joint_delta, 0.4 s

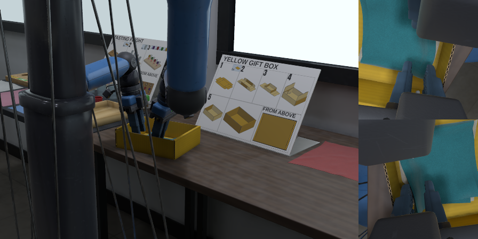R joints -48 6 89 14 -80 -57, 341 148 59, -1 33 -94, 97 23 7, 20. L joints 10 -21 117 9 -92 -87, 326 223 65, 10 -14 -98, -97 -23 -7, 20. Torso joints 757. Base. Camera -687 -894 553, 70 65 -29, 68 -73 1

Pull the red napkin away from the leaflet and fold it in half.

R502508571498421517503 L501507573501421512504 B500500500
